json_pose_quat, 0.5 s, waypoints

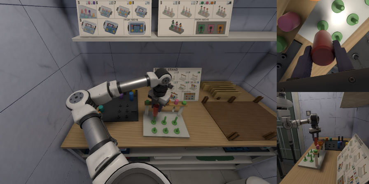R 637 -115 183, 1 0 -100, -67 -74 -1, 37. Base. Camera 255 -1 636, 76 -1 -65, -1 -100 0
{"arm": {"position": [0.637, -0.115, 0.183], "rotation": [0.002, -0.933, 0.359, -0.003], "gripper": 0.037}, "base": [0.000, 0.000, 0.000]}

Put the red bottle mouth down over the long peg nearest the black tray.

{"arm": {"position": [0.637, -0.114, 0.146], "rotation": [0.001, -0.933, 0.359, 0.001], "gripper": 0.028}}
